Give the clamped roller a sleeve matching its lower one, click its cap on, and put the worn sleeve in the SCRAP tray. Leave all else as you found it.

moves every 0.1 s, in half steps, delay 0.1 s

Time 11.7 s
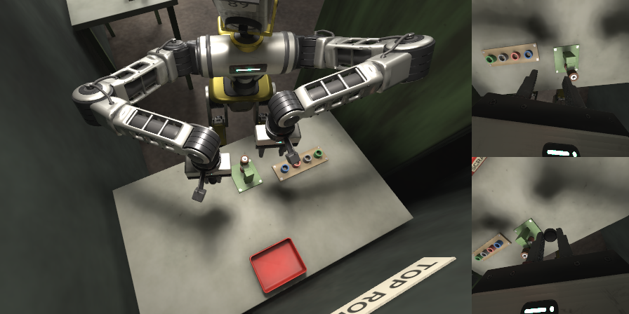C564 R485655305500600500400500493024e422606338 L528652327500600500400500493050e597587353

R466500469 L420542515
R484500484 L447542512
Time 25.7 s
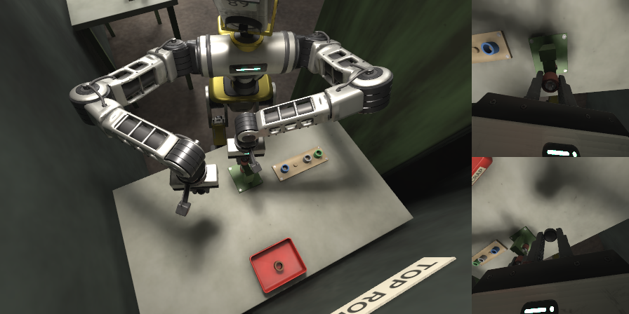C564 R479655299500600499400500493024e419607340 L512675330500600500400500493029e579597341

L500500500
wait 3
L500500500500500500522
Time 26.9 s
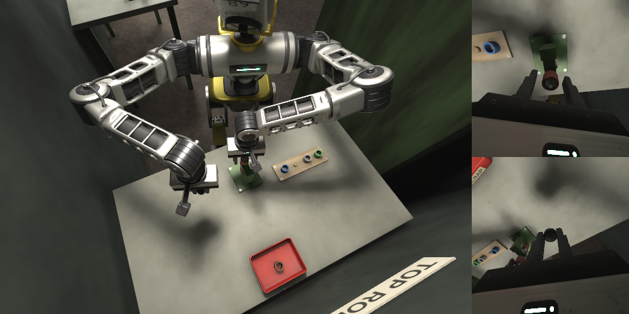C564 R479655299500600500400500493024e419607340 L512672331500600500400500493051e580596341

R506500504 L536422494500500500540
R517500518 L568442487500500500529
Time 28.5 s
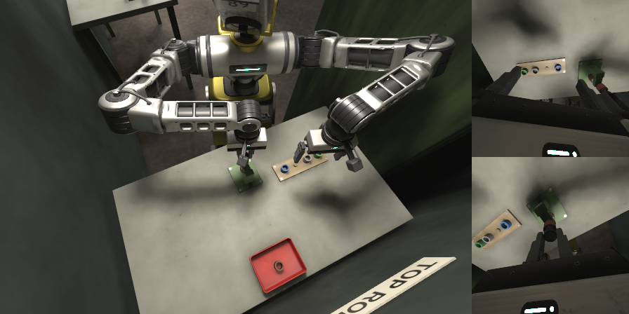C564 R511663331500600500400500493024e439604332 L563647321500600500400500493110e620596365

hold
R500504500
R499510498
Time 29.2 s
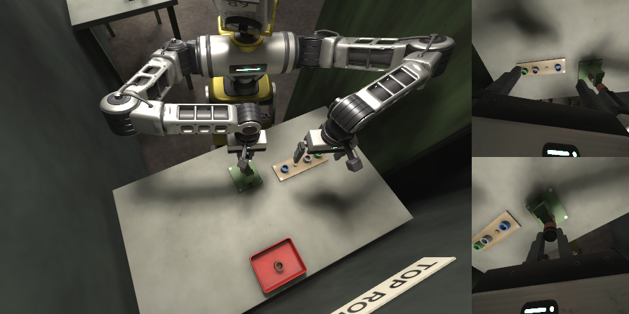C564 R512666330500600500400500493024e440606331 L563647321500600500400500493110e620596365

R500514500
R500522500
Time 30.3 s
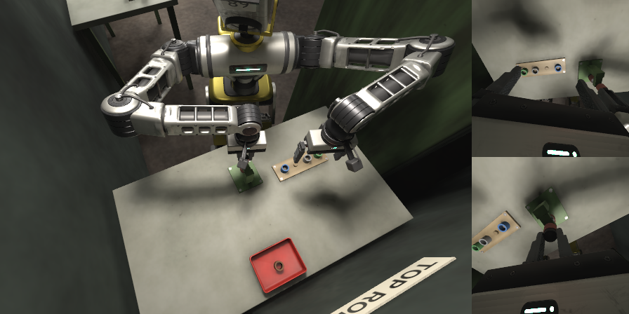C564 R512667330500600499400500493024e440607331 L563647321500600500400500493110e620596365

hold
hold
R500500500500500500526
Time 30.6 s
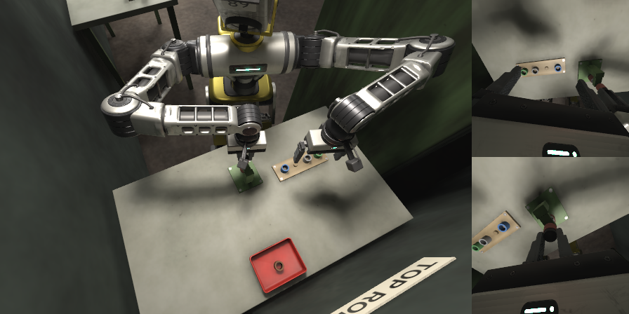C564 R512667330500600499400500493024e440607331 L563647321500600500400500493110e620596364

hold
hold
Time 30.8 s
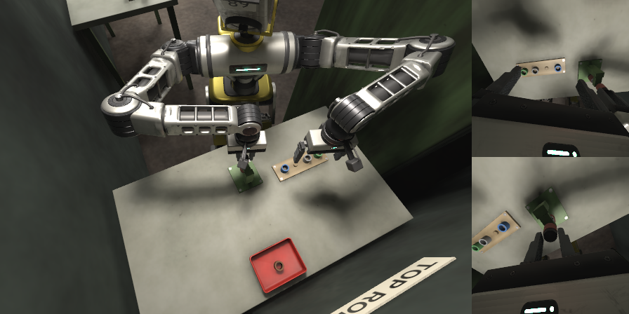C564 R512667330500600499400500493045e440607331 L563647321500600500400500493110e620596364

hold
R500498500
R500484500
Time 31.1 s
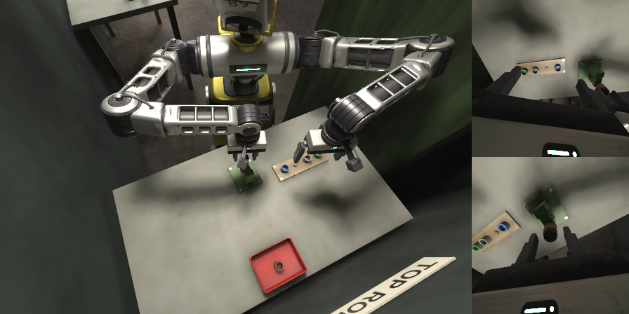C564 R512667330500600499400500493050e440607331 L563647321500600500400500493110e620596364

R498464501500500500540
R493440498500500500540e492466513
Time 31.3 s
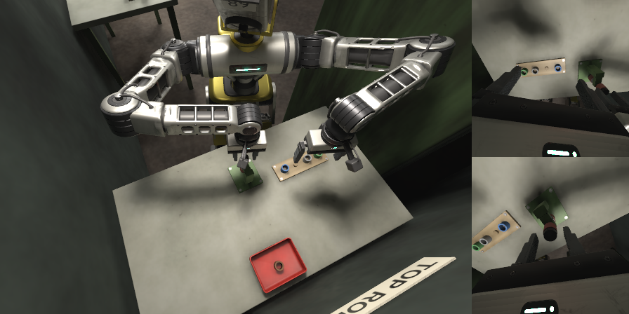C564 R512665330500600499400500493050e440606331 L563647321500600500400500493110e620596364

R485426499500500500540
R475422500500500500527
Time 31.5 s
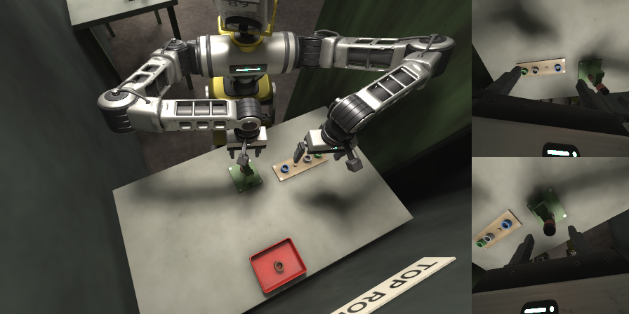C564 R511659330500600499400500493083e439603333 L563647321500600500400500493110e620596364

R468428498
R473446496
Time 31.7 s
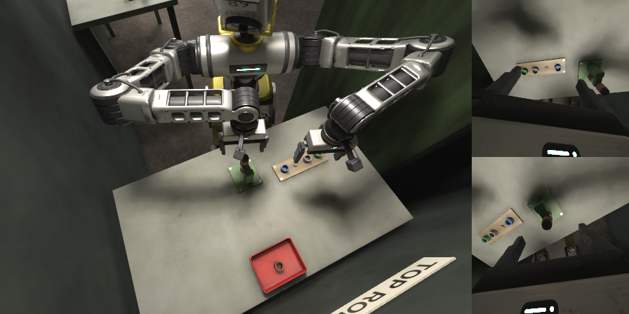C564 R508650330500600499400500493110e436599335 L563647321500600500400500493110e620596364

R482466498
R491484499
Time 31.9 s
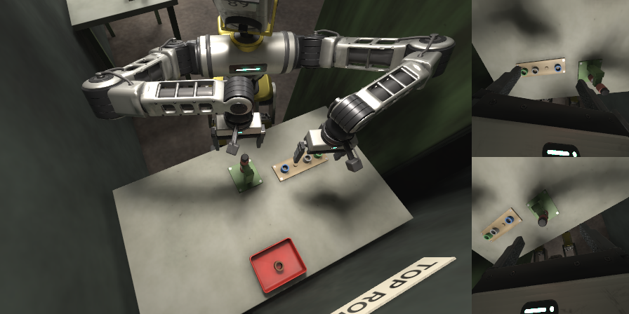C564 R505644330500600499400500493110e434597337 L563647321500600500400500493110e620596364

hold
hold
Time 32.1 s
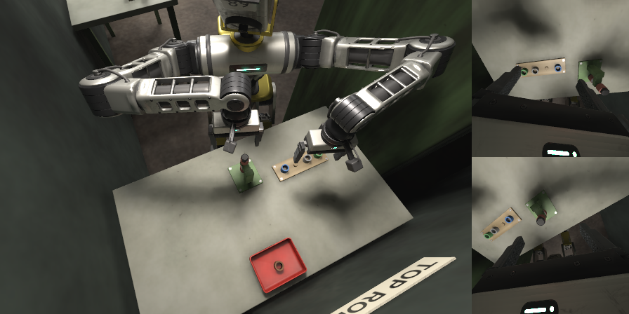C564 R504642330500600499400500493110e433596337 L563647321500600500400500493110e620596364

hold
hold
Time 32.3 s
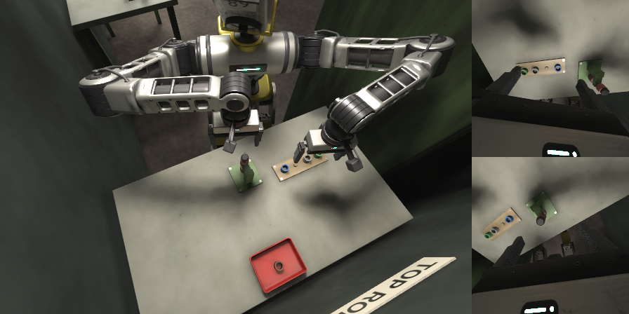C564 R504642330500600499400500493110e433596337 L563647321500600500400500493110e620596364

hold
hold
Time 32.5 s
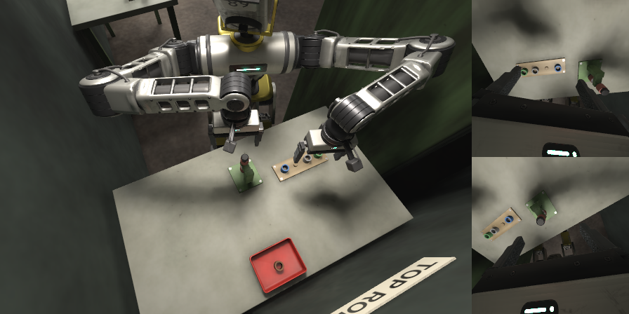C564 R504642330500600499400500493110e433596337 L563647321500600500400500493110e620596364

hold
hold
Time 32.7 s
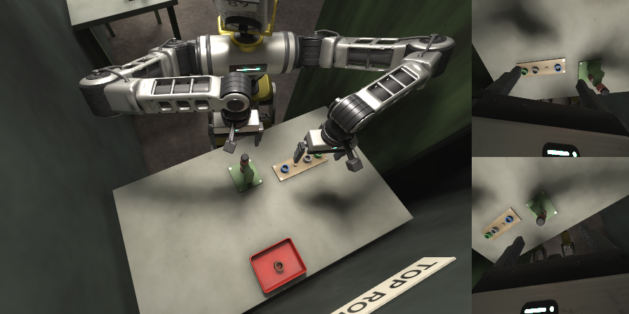C564 R504642330500600499400500493110e433596337 L563647321500600500400500493110e620596364

hold
hold
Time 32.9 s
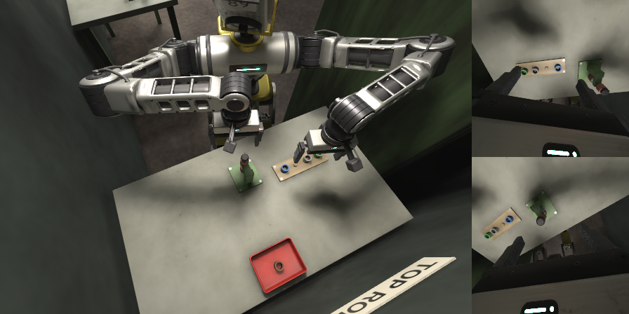C564 R504642330500600499400500493110e433596337 L563647321500600500400500493110e620596364

done
